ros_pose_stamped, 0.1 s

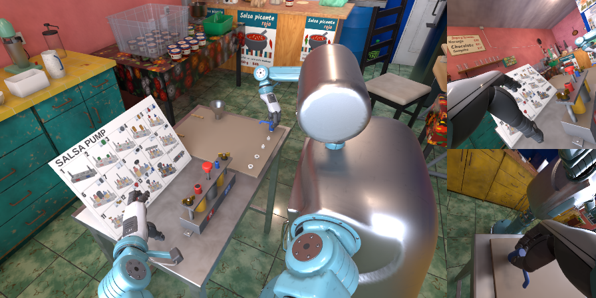R 330 -501 50, -1 0 -100, -62 79 0, 15, tips 15 31 124, 21 60 125, 4 62 125. L 488 193 176, 15 -62 -77, -64 53 -56, 96, tips 15 12 123, 21 -106 124, 4 -106 125. Base. Camera 153 509 730, 30 -71 -63, -93 -36 -3
right_pose: {position: {x: 0.3300, y: -0.5006, z: 0.0498}, orientation: {x: 0.327, y: -0.945, z: 0.000, w: 0.004}}
right_gripper: {position: 0.0155}
right_thumb: {thumb_x: 0.0150, thumb_y: 0.0306, thumb_z: 0.1241}
right_index: {index_x: 0.0213, index_y: 0.0599, index_z: 0.1253}
right_middle: {middle_x: 0.0045, middle_y: 0.0622, middle_z: 0.1248}
left_pose: {position: {x: 0.4877, y: 0.1933, z: 0.1756}, orientation: {x: 0.348, y: -0.873, z: 0.338, w: 0.048}}
left_gripper: {position: 0.0960}
left_thumb: {thumb_x: 0.0152, thumb_y: 0.0120, thumb_z: 0.1231}
left_index: {index_x: 0.0212, index_y: -0.1057, index_z: 0.1242}
left_middle: {middle_x: 0.0041, middle_y: -0.1062, middle_z: 0.1253}
base: {forward: 0.0000, left: 0.0000, turn_left: 0.000}

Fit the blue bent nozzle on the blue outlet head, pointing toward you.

right_pose: {position: {x: 0.3333, y: -0.4956, z: 0.0858}, orientation: {x: 0.311, y: -0.950, z: 0.000, w: 0.004}}
right_gripper: {position: 0.0008}
right_thumb: {thumb_x: 0.0170, thumb_y: 0.0497, thumb_z: 0.1180}
right_index: {index_x: 0.0202, index_y: 0.0465, index_z: 0.1204}
right_middle: {middle_x: 0.0048, middle_y: 0.0555, middle_z: 0.1221}
left_pose: {position: {x: 0.4876, y: 0.1934, z: 0.1757}, orientation: {x: 0.348, y: -0.873, z: 0.338, w: 0.048}}
base: {forward: 0.0000, left: -0.0001, turn_left: 0.000}
